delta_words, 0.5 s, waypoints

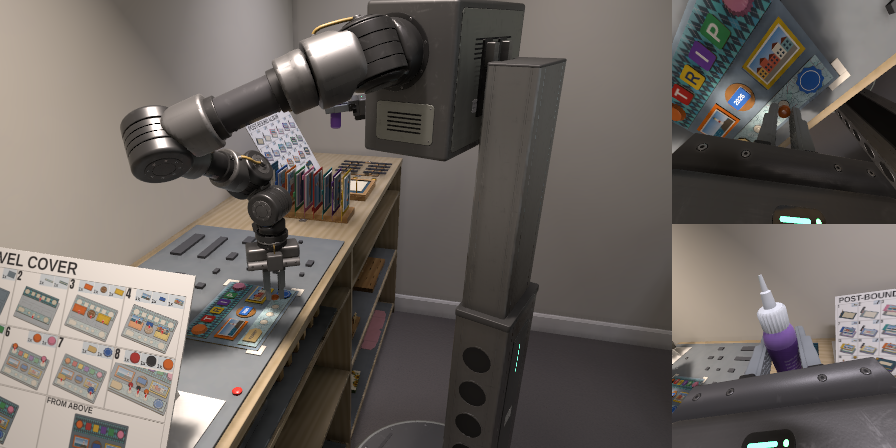R -22 253 1573, -99 14 2, 1 0 100, 32. L -139 560 960, 0 100 -1, 97 1 25, 17. Base. Camera 1467, 0 38 93, 100 0 0

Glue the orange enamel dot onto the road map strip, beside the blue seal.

R up 1 near 1 close 32 L down 19 near 3 tipaway 1 close 3 B500500500
